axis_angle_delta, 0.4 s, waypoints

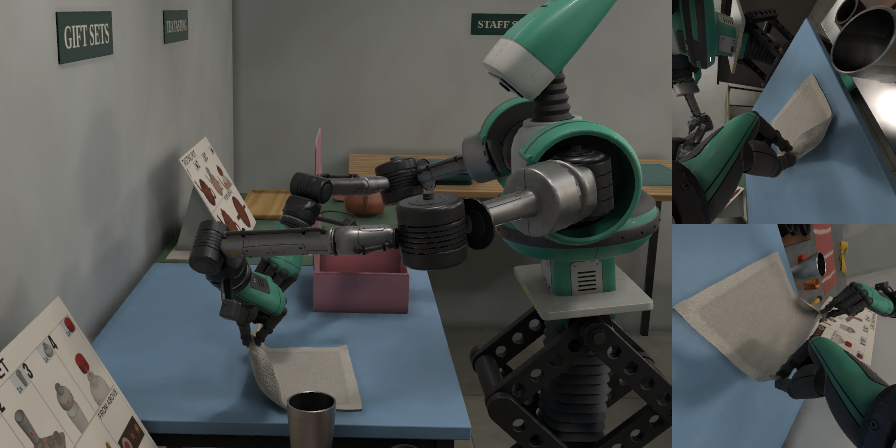R 554 -7 115, 51 -19 -84, -8 96 -26, 0, tips 14 40 125, 18 51 126, 6 45 63, -10 43 56, -22 42 51. L 557 209 116, 25 -45 -86, 93 36 8, 0, tips 18 -37 125, 21 -52 126, 6 -45 63, -10 -43 56, -22 -42 51. Base. Camera 408 1597 644, 1 -97 -23, -100 -2 2

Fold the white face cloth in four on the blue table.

right position: -6.3 0.2 -1.2; rotation: -0.68 -0.48 -0.55 0.4; thumb: 0.3 1.6 -0.6; index: 0.2 -1.5 -0.5; middle: 0.0 0.0 0.0; ring: 0.0 0.0 0.0; little: 0.1 -0.1 0.1
left position: -6.3 0.2 -1.2; rotation: 0.37 -0.90 -0.23 18.5; thumb: -0.1 -1.7 -0.5; index: -0.2 1.5 -0.6; middle: 0.0 0.0 0.0; ring: 0.1 0.1 0.1; little: 0.0 0.0 0.1
base: 0.0 0.0 0.0
